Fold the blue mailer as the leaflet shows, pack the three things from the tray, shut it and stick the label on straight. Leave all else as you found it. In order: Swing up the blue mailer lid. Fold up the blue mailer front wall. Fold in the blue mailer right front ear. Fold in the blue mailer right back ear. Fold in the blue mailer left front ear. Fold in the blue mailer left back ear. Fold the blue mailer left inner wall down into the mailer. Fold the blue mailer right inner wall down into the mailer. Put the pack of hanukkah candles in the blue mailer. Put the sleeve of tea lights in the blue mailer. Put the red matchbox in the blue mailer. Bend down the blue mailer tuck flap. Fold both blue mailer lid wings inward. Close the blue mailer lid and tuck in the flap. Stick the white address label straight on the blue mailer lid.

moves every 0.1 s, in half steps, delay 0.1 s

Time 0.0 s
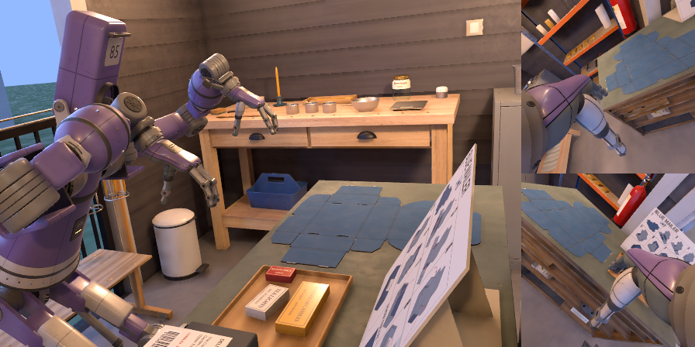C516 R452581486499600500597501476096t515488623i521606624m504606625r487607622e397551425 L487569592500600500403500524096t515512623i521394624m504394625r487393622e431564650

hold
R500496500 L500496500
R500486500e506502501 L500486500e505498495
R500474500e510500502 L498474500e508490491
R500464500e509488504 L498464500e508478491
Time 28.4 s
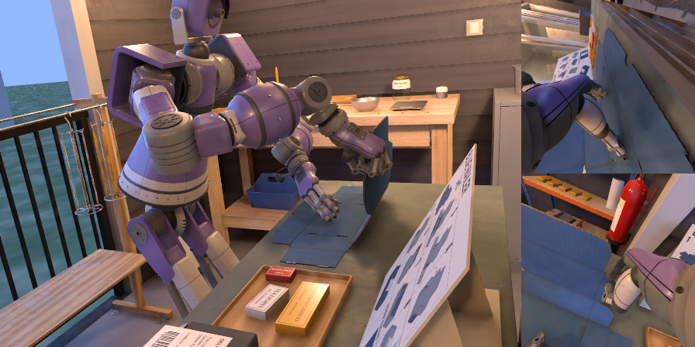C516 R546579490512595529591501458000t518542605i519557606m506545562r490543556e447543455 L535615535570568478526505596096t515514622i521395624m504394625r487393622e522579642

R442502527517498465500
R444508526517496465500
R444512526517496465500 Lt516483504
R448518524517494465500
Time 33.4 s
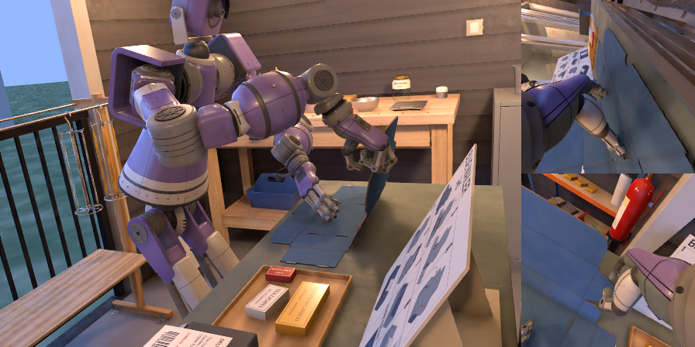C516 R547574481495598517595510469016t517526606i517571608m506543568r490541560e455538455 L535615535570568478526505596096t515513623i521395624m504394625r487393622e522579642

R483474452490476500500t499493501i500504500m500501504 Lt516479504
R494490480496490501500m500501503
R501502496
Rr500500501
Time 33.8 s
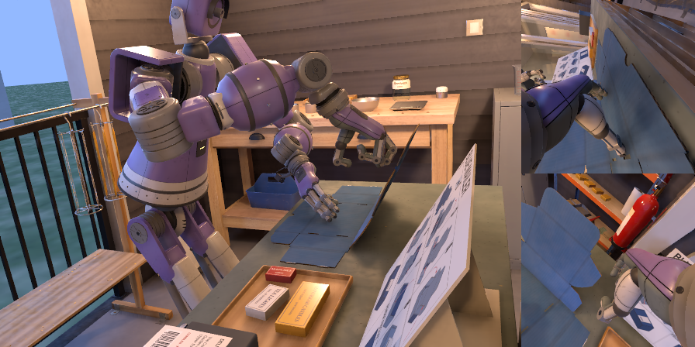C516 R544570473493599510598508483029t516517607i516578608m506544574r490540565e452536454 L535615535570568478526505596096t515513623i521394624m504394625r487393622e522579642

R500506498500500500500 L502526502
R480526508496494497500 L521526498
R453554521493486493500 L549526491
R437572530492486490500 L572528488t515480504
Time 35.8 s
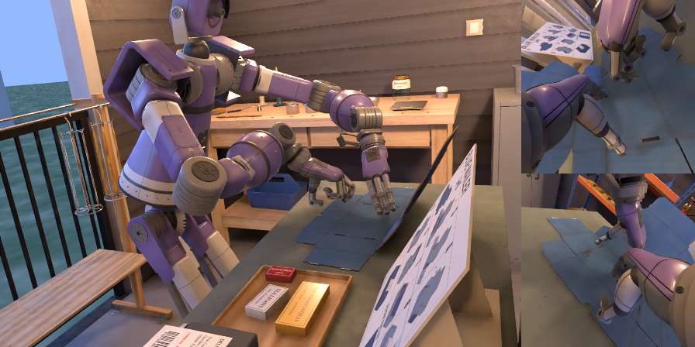C516 R536610534509600499598490483029t516517607i516578608m506544574r490540566e466573477 L566610526518598495526500597096t515512623i521396625m504394625r488393622e545552620

R505502527 L505498495
hold
hold
hold
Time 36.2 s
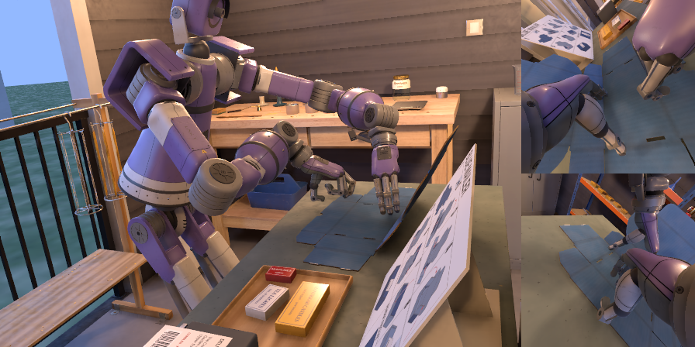C516 R537611539509600498598490482029t516517607i516578608m506544574r490540566e468574480 L567609526510599498526499597096t515512623i521396625m504394625r487393622e545552618

hold
hold
R500500502 L498504502
hold
L500502500
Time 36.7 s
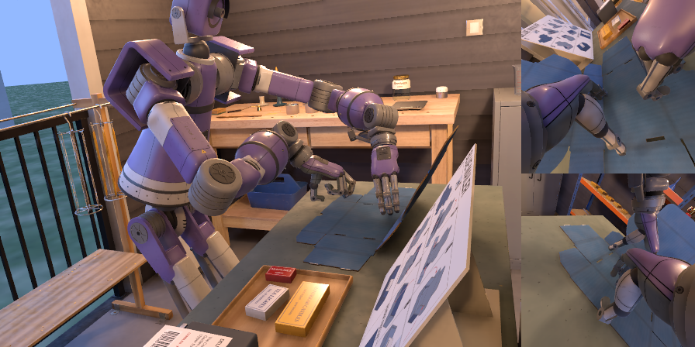C516 R537611540509600499598490483029t516517607i516578608m506544574r490540566e468574480 L567609526511599498526499597096t515512623i521396625m504394625r487393622e545552618

hold
hold
R492514500500508500500 L495510497500504500500
R485528501500514500500 L487522493500508500500
R485532501500514500500 L483528493500510502500
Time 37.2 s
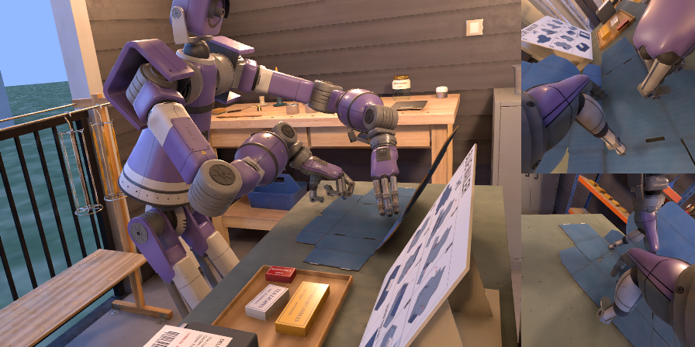C516 R535613540509600498597491478029t516517607i516578608m506544574r490540566e467576482 L566612525511599498528499596096t515512623i521396625m504394625r487393622e545553617

R490528500500510498500 L485526493500510500500
R494524499 L485526491500508500500
R498518498498502500500 L485524491500508500500
R502510498 L487526495
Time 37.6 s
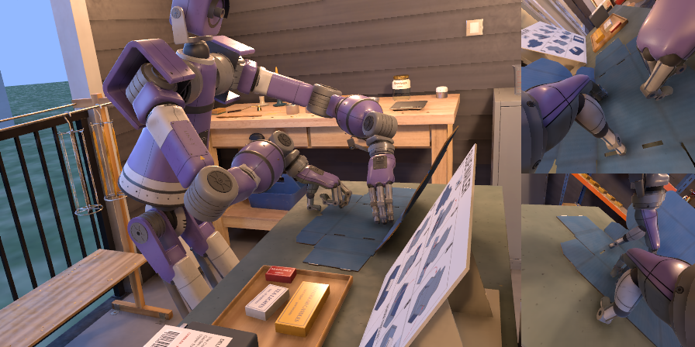C516 R534618540510599497596490473029t516517607i516578608m506544574r490540566e465578483 L564614523511599495534501594096t515513623i521396625m502397625r487393622e544556615

R502504498 Li500498499m502496500
Lm503494501
Rt501499500 Li501497499
R503504496 Lt502496502m504493501
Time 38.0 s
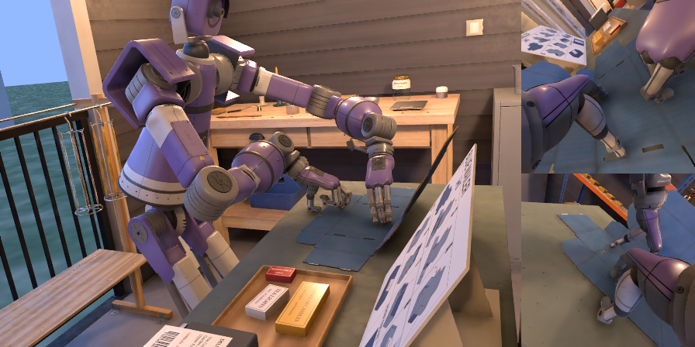C516 R534618540510599497596490473029t515517607i516578608m506544574r490540566e465578483 L563615523510599494534502594096t514515622i520396625m502397625r487393622e543556615

R509504494t501499500 L495528503t502495502m504493501
R514504489 L494532501i501498499m505492501
R517502487 Lt502495502i500501500m505491501
R517500487 L493534503t502494502
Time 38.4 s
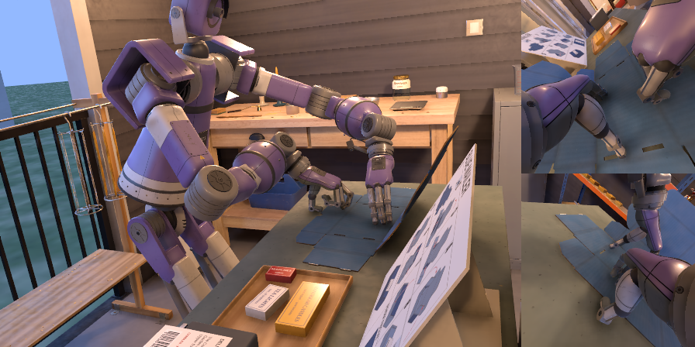C516 R535618539509600497596490473030t516515607i516578608m506544574r490540566e465578483 L563615523511599493534503594096t514515622i521395625m503397625r487393622e543556615

R512496490499500496500 L493534503m505490500
R510490492499500494500e505494493 Lt502493502i500497499m505490500
R510484492499500494500t499503499e505492493 Li500496499m505491500
R510480492498500491500e503492495 Lt503492503i500495498
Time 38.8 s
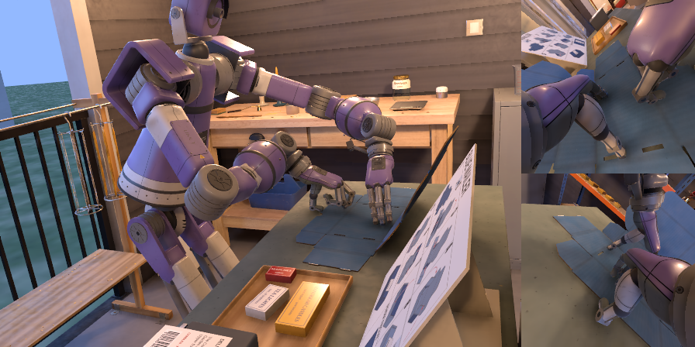C516 R536617538512599497596488473032t518513608i516578608m506544574r490540566e466577482 L563615523511599493534503594096t514515622i521396625m505391625r487393622e544557615

R512474492496500489500t498504498 Lt503491503
R512472492498502489500t498505497 Lt504491503m503497500
R514468489498502491500t497506497 Li500500501m503498500
R519464487497500493500 Lt505491503m502499501
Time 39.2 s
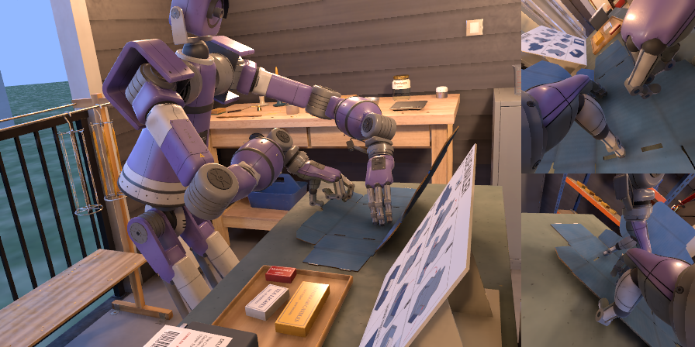C516 R537612538518598495594481473032t517514608i516578608m506544574r490540566e466577482 L563615523511599493534502594096t513514622i521392623m505389625r487393622e543556615

R524462484t497506496 Lt506491503i500502501m502501501
R523464486 Lt507490503m502502501
R505470495500500498500 Lm502504501
R483478505500500498500t498502498e501496496 Lt508489504m502506502
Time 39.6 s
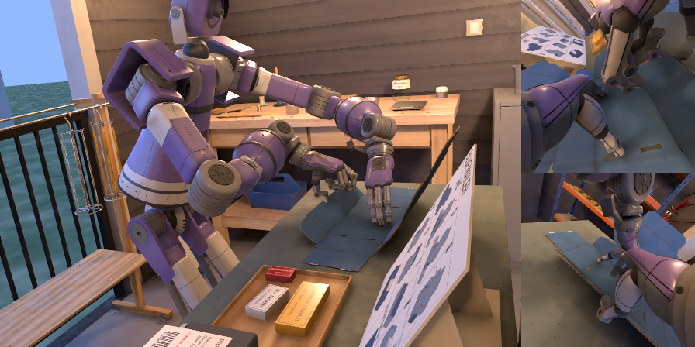C516 R539605537520598495594479473025t515520605i516578608m506544574r490540566e468574481 L563615522511599494535502594096t513515622i521394624m505387624r487393622e543556615

R465508501t500497501e484504491 Lt508489504i501501501m501507503
R462536486t501496502e462508484 Lt508488504m500508503
R464556475e449510480 Lt509488504m500509503
R469556473e451508480 Lm500510503
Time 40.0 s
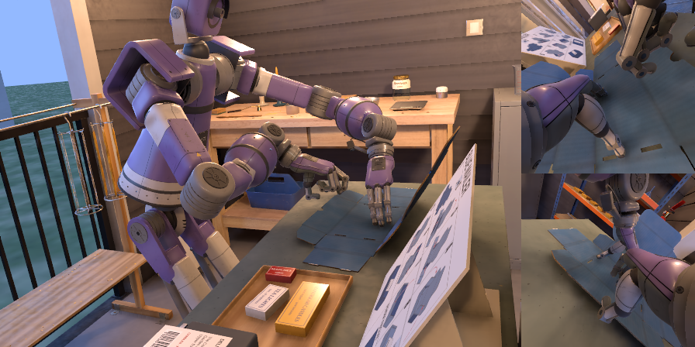C516 R531610535521598494594479473028t515517607i516578608m506544574r490540566e461576478 L563615522511599494535502594096t513514622i521394624m505388624r487393622e543556615

R483538484 Lt509488504m500511503
R495514493 Li501502501m500512503
Lt510487504m500513503
Lt510486504m500514503
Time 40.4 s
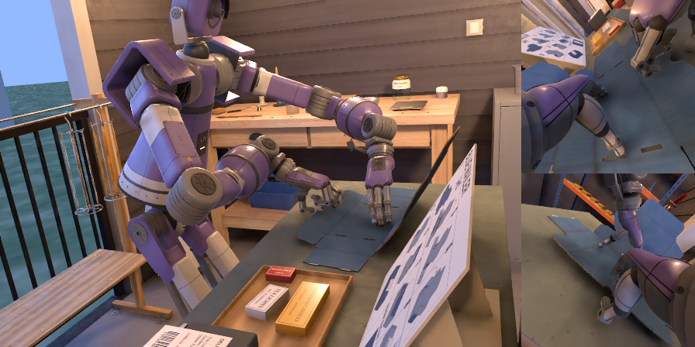C516 R529615533520598494594479473029t516517607i516578608m506544574r490540566e457576476 L563615522511599493536502593096t513514622i521394624m505388624r487393622e544556615

Lm500515502
Lt511485504m500516502
Lm500517503
R504500499 Lt510484504m500517503
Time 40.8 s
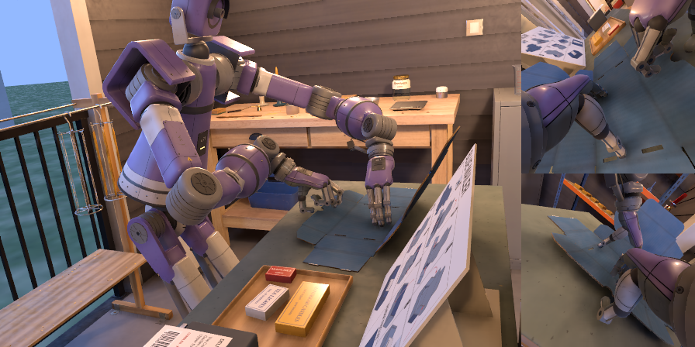C516 R529615533520598495594479473029t516517607i516578608m506544574r490540566e457576476 L563615522511599494536502593096t515514622i521395624m504390624r487393622e544556614

Lt510484504i501500500m500517503
Lt510484504m500517503
hold
Lt509484504
Li500498499
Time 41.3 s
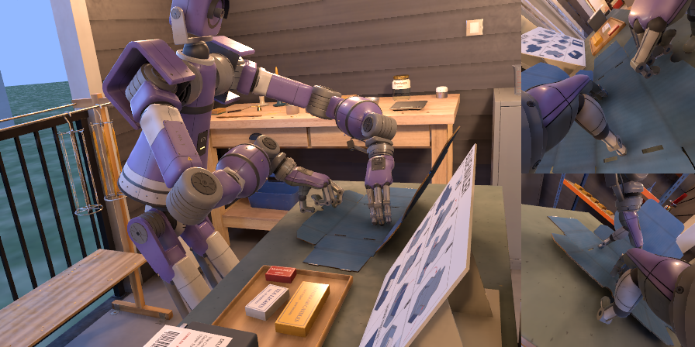C516 R529615533520598494594479473029t516517607i516578608m506544574r490540566e457576476 L563615522511599494536502593096t516512623i521396625m504395625r487393622e544556614

hold
R503502496
R509508477 Li500497499m500513503
R516512450500502500500 Li500496499
R514500438500506500500 Lt508485504
R508482438502510498500
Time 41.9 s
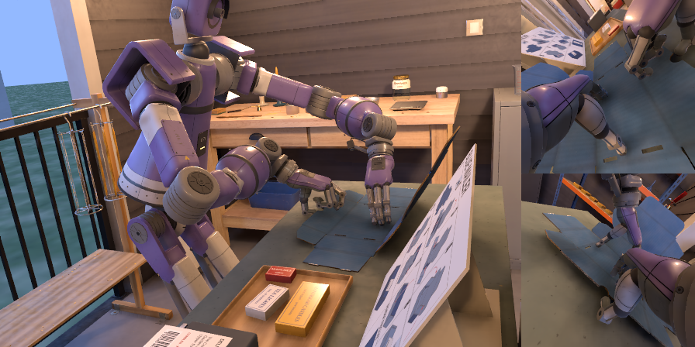C516 R531616526520598494594479472029t516516607i516578608m506544574r490540566e454574472 L563615522511599494536502593096t516512623i521394624m504394625r487393622e544556614

R505468442509512498500e478468467 Li500501500
R506462438513516496500t499500499e474464464 Lm500512503
R511464435515516495500e470464468
R516468432518518493500e465466471 Lt507487503
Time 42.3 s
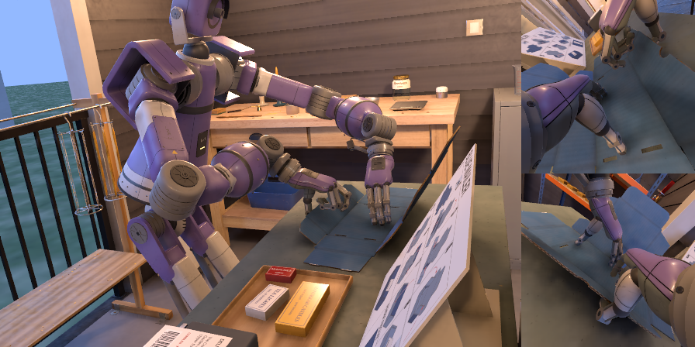C516 R532610515522598498590479462031t517515608i516578608m506544574r490540566e448567466 L563614522511599494536502593096t516510624i521394624m503394625r487393622e544556614

R527478434518518491500e476474479
R542488441516516493500 Lt506489502
R548502452511510496500t498502498 Lm503513502
R548510463 Lt506489503
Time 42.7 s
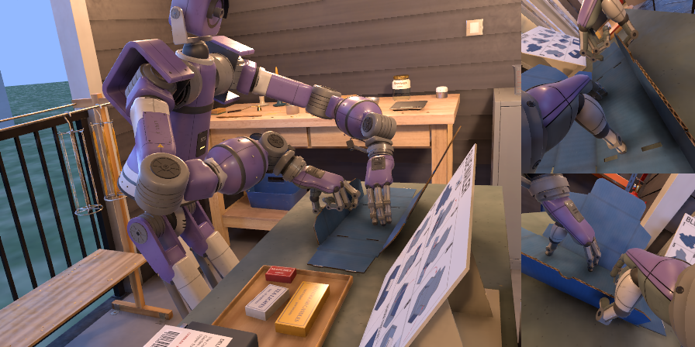C516 R537606503528596507584479450031t517515607i516578608m506544574r490540566e446564463 L563614522511599494535502594096t516510624i521394624m502393626r487393622e544556614

R520508483t497502498 Lm504513502
R486496507498500500500t497502499 Lt505490503
R463494531493494503500
R459502545489488506500e499504504 Lm504513502
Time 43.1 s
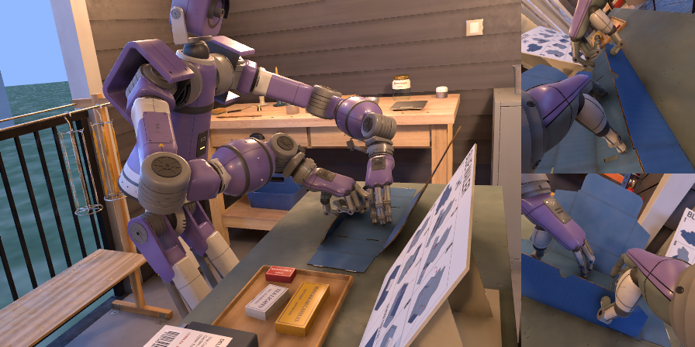C516 R539605502528596507584479449028t515517606i516578608m506544574r490540566e445564463 L563614522511599494535502594096t517510624i521394624m502394626r487393622e544556614

R466516557484484507500t500500499e514514511 Lt504491502
R479524563484484509500e526524522 Lm505512502
R491520547489488506500t502499500e525522519
Re511508508 Lt503491502
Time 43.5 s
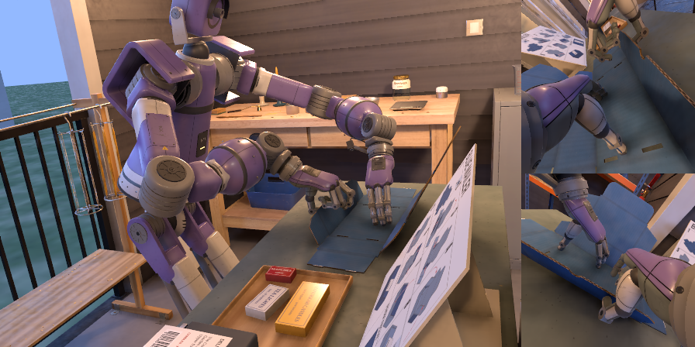C516 R532608513523597500590479461027t514518606i516578608m506544574r490540566e449568466 L563614522511599494535502594096t517511623i521394624m503394626r487393622e544556614

R502504502t501498501
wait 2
Lt502491502
Lm505512501
R502504500 Lt501492502
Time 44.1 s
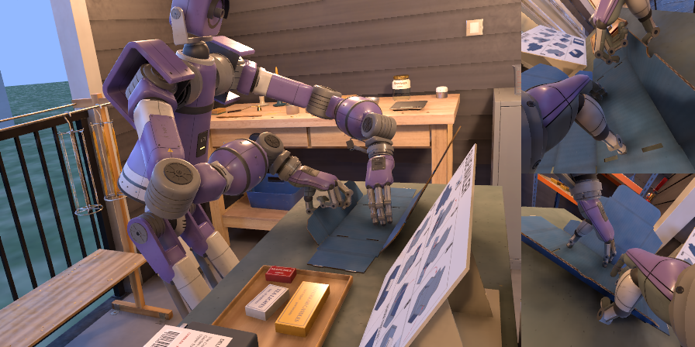C516 R532609514523597499590478462030t515516607i516578608m506544574r490540566e449568466 L563614522511599494534502594096t517512623i521394624m503394625r487393622e544556614

hold
Lm504510502
Lt501491502m503508502
Lm502506502
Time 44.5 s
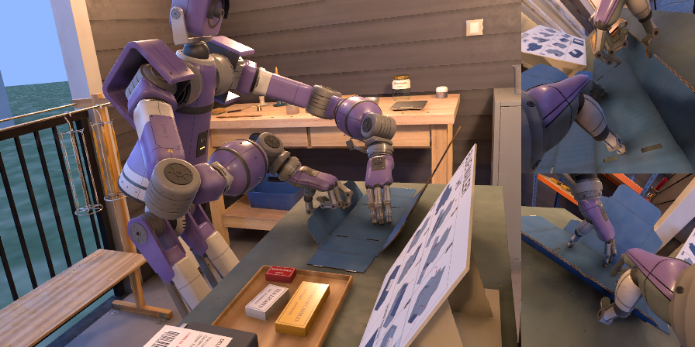C516 R532609514523597499590478462030t515516607i516578608m506544574r490540566e449568466 L563614522511599494534502594096t515511623i521394624m506398625r487393622e544556614

Lm502505503
Lm501504503
R503502496t500497503i499503503 Lt502492502m501503503
R501506484510496500500t500492511i499509512 L500536512t502494501m501502502
R498510467524492501500t500490515i499509516 L501536516506498501500t502496501
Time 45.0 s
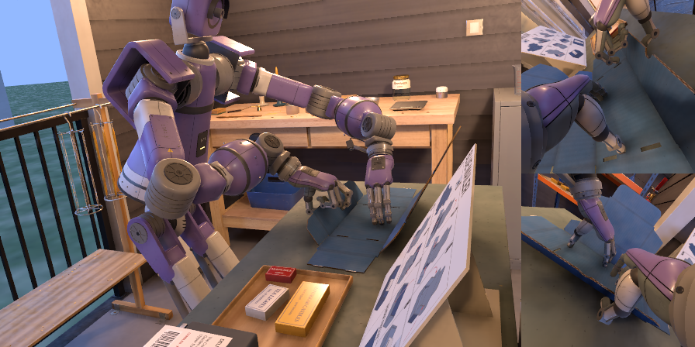C516 R532609514523597500590479462032t515514609i516580611m506544574r490540566e448567465 L563614522511599494535502594096t515510623i521394624m506398626r487393622e544556615

R496512456531490500500t500492512 L504536521t501498500m500501502
R498512457533488498500t501496506i500504505 L506536524505496503500t502499500m500501502
R500512457533488496500t502498502 L507536526505496503500e498504512
R500512459531488498500 L509538528505496503500t504501500m499503501
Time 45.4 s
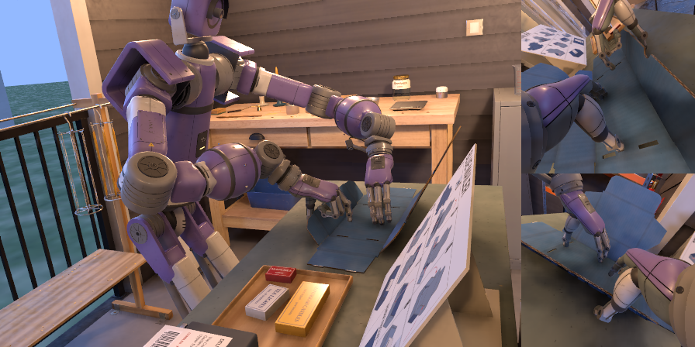C516 R531611507523595522593486465047t516504624i515590625m506544574r490540566e436559459 L563614524511599495533501595096t513506624i521394624m506393626r487393622e544555616

R500512459531490498500t499499500 L511538529504494503500t505503500m499505501
R500514461533490498500t500499500 L510538531t506504500m498507501
R500514461533488498500t499499500 L510538531502496502500m499508501
R500514461531488498500t497500500 L510538533502494502500t508507499m499507501
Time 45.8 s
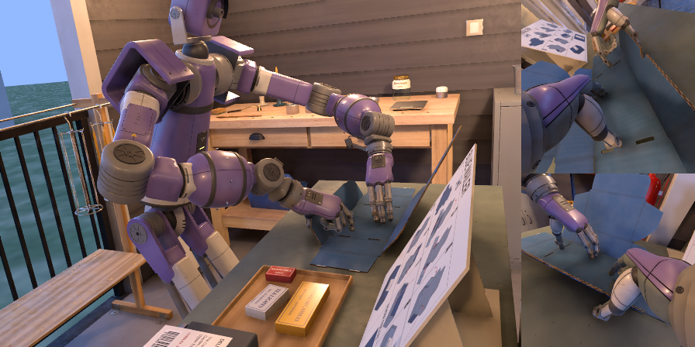C516 R530613500521587545595492470050t517502624i515591625m506544574r490540566e431551455 L564614526512599497530500595091t513499625i521394624m504392626r487393622e544554618

R503506472519494498500 Lt508509499m500507501
R505504487 Lt509509499
Rt496501500 Lt510509499
hold
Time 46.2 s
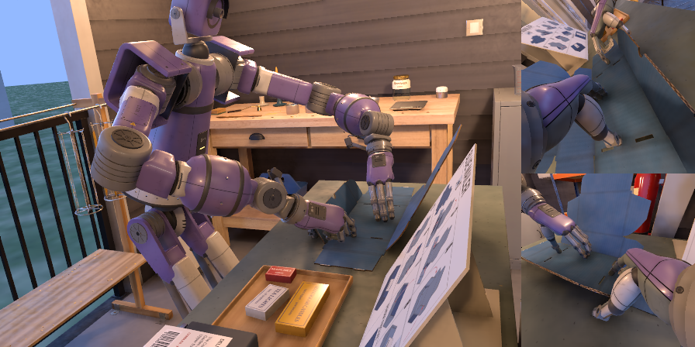C516 R530614495521581555596494473050t517502624i515591625m506544574r490540566e432547454 L565614527512599497528499596090t513499625i521394624m504393626r487393622e544554620

Lt511509499m499507501
Rt496501500
Lt512509499
Rt495501500
Rt495502500 L502538519m500506501
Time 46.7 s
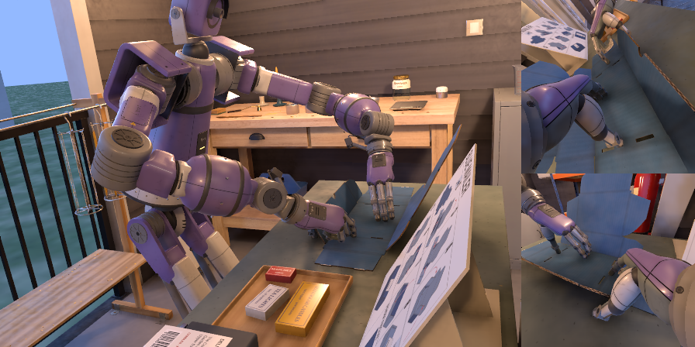C516 R530614495521581555596494473050t516502624i515591625m506544574r490540566e432547454 L565614527512599497529500596094t516503625i521394624m503394625r487393622e544554620

Lt510506498
Lt509506498
Rt495502500
R504500493500500500500 Lt506505499
R503492472500504500500e501478494
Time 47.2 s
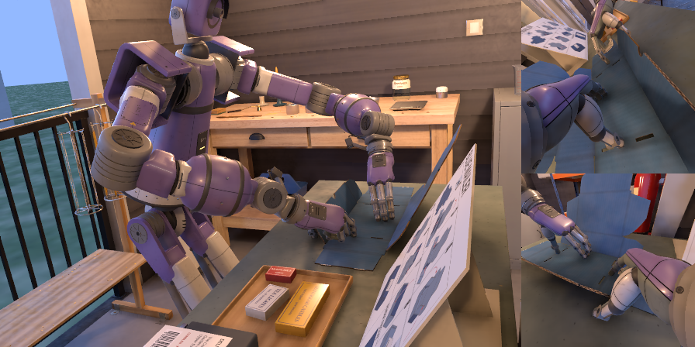C516 R530614495521580556596494473050t515502624i515591625m506544574r490540566e432547454 L565614528512599496529500596094t516503624i521394624m504394625r487393622e544555620

R510484459t496502500e504470493 Lt502506499m501507501
R523478466500502500500e513474494 Lt501506498
R534478480t500501500e523486496 Lt503506498
R542480492t502500500e529494500 Lt499506498m501506502
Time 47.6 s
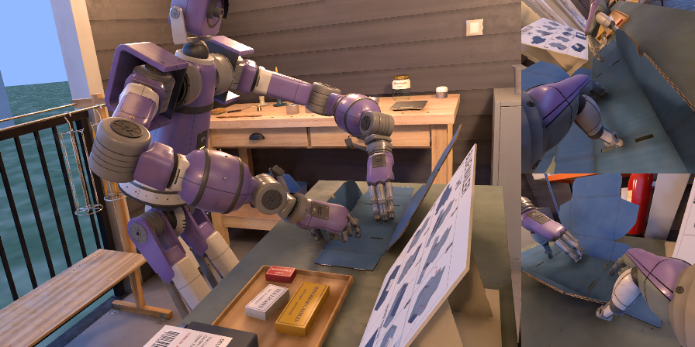C516 R533610488522580555595494471048t510504624i515591625m506544574r490540566e434542453 L565614528512599496528500596093t515502624i521394624m503394624r487393622e544555620

R545482501e533500500 Lt504507499i500501501
R545480509t503500501 Lt503507499
R541488518t504501501 Lt502508498i500500501m502507502
R542488527
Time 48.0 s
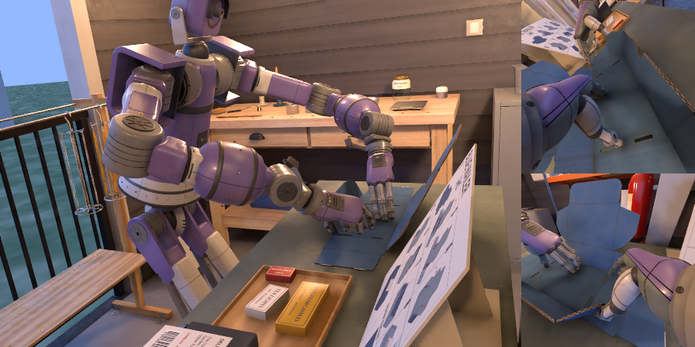C516 R541606489522580555595494471050t512502624i515591625m506544574r490540566e441542453 L565614528512599496528501596095t515504624i521394624m503393625r487393622e544555621

R534496533t504502500 Lt504506499
R527500538500502500500t504502500 Lm502508503
R520504543 Lt504505499
R511508545t503501500 Lt504506499
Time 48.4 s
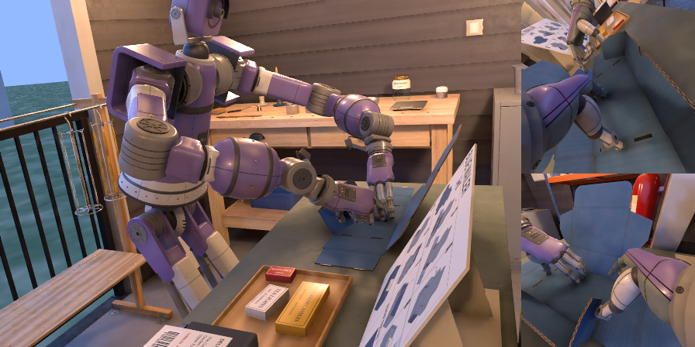C516 R547605496522580555595494471049t515503625i515591625m506544574r490540566e446546455 L565615528512599495528502596096t515506624i521395624m504393625r487393622e544555621

R506512544 Lt503506498m502508502
R496516542 Lt501506498
R495514527 Lt503507498
R504500491t501499500 Lt502507498
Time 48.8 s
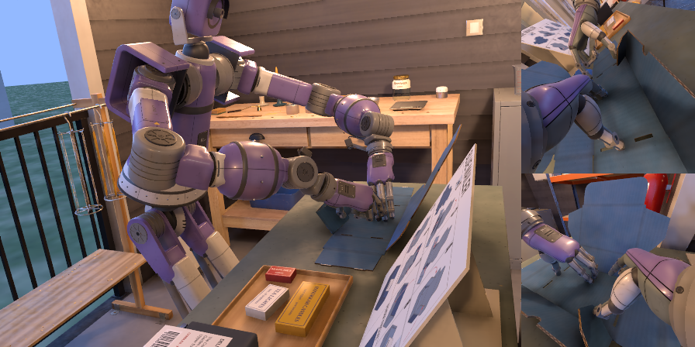C516 R547607505522580555595494470048t516504624i515591625m506544574r490540566e446551457 L565614528511599494528502596096t515506623i521395625m504393625r487393622e544555621

R507488454 Lt503506498i500498499
R496486436 Lt501506498
R480496435500498502500t499499500e479454484 Lt503506498
R467502432502496502500t498499500 Lt502505498m501509502
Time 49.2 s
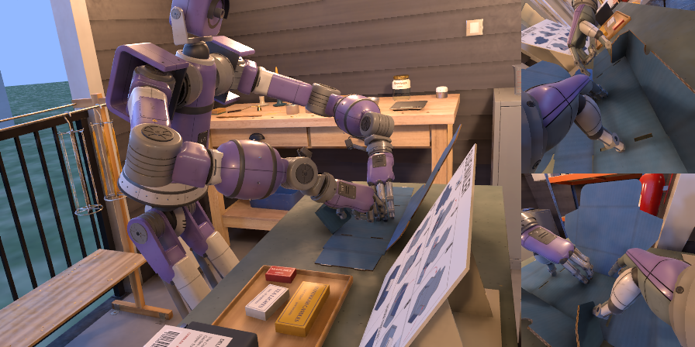C516 R546605496522580555595494470048t517504625i515591625m506544574r490540566e444544454 L565615528511599494528503596096t515510622i521396625m504392625r487393622e544556621

R465504430504496503500 Lt499503499i501497499
R477506432507494504500e467508500 Lt502504499i501496499
R490504439510490502500 Lm502510502
R501506441512490502500
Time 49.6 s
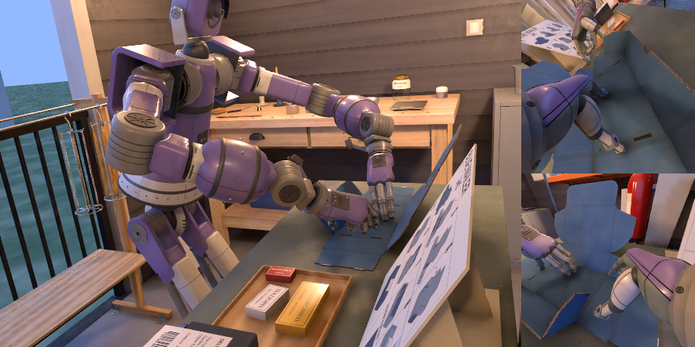C516 R540605482519579558596497474049t515503625i515591625m506544574r490540566e438543453 L565615528511599494528503596096t514511622i521394624m504393625r487393622e544555621

R516516438512492502500 Li499500500
R534528443510496502500 Lt501503499i499501501
R547542467506502501500 Lt503503499m502511503
R550540496502506500500 Lt499502499
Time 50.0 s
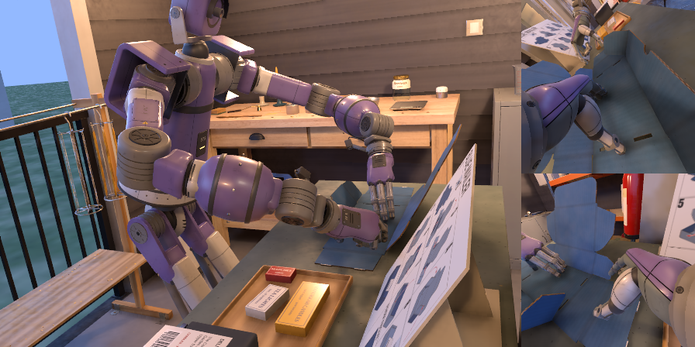C516 R544609470515574565597499478049t515503625i515591625m506544574r490540566e446552457 L565615528511599494528503596096t515511622i521394624m504393625r487393622e544555621

R534522523 Lt503503499
R509500534498498500500 Lt502502499
R486484528498490500500 Lt503502499
R474476519500484502500 Lt501502499
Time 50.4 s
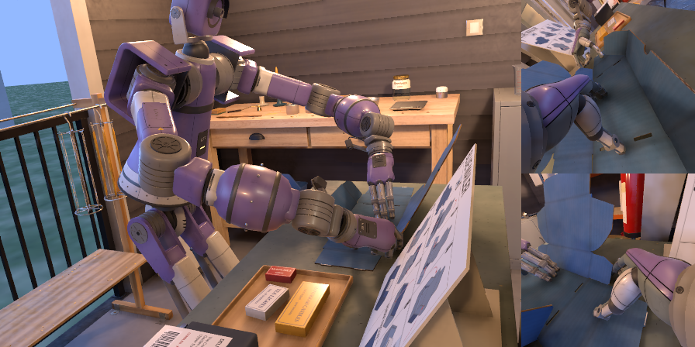C516 R548612474516574565597499477049t515503625i515591625m506544574r490540566e448553458 L565615528511599494528503596096t515511622i521394624m504392625r487393622e544555621

R476472520500478502500i500499500 Lt501502500
R482472527500474500500 Lt503501500m501512502
R493474533500472500500
R504482540500472500500i501499500e528494503 Lt499500500
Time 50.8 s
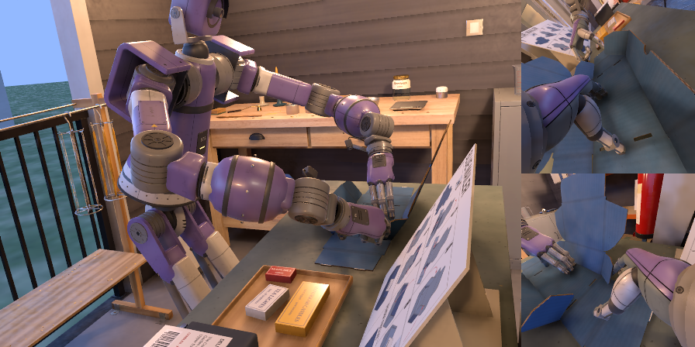C516 R543606479505574567600500493049t515503625i514591625m506544574r490540566e447551457 L565615528511599494528503596096t515511622i521394624m504393625r487393622e544555621

R518490542500472500500e543498509 Lt503500500
R527498540500472500500 Lt502499501m501513503
R534506533502474500500 Lt504499501
R539512528500476500500i501500500
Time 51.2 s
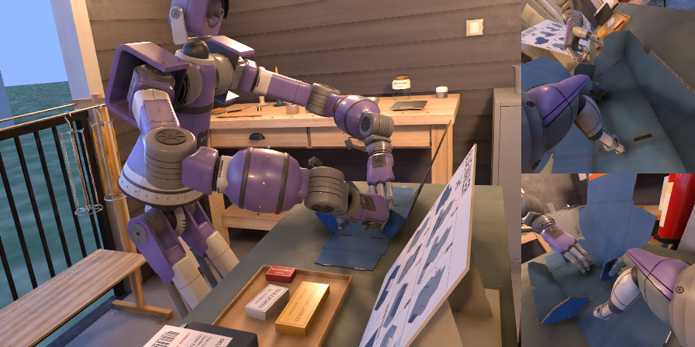C516 R546604487492574566599499513049t515503625i515590625m506544574r490540566e458552460 L565615528511599494528503596096t515511622i521394624m504393625r487393622e544555621

R545518521500480502500 Lt502499500
R538516514500486502500 Lt499498500
R511504504500496500500 Lt503498500
R481492492500508500500i500502500 Lt500497501m502514503
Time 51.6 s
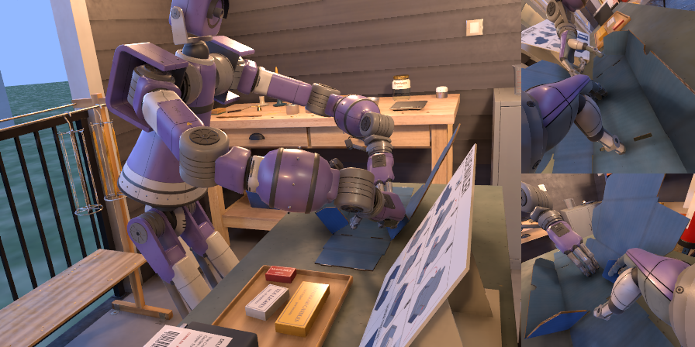C516 R553607491483574565597500525048t515503625i516589625m506544574r490540566e468554466 L565615528511599494528503596096t515511622i521394624m504392625r487393622e544555621

R458486473500520500500 Lt504498501
R451488458500528500500 Lt502498501
R457490440500528500500 Lt504498501
R467496438500520500500e449482480 Lm502515502
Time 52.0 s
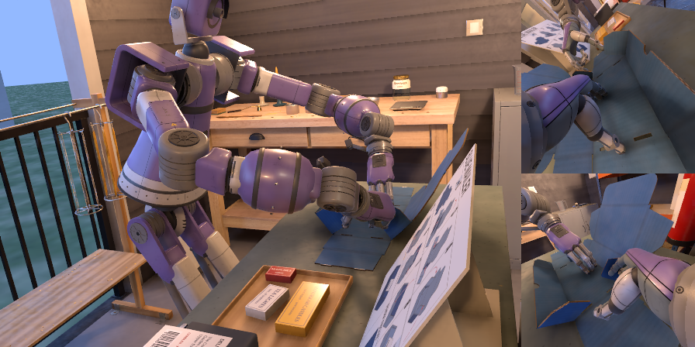C516 R544604485493574567599500511049t515503625i516591625m506544574r490540566e452551458 L565615528511599494528503596096t515510622i521394624m504392625r487393622e544555621

R485498460500510500500e478488489 Lt502498500
Lt499497500
Lt503498500
Lt503497501
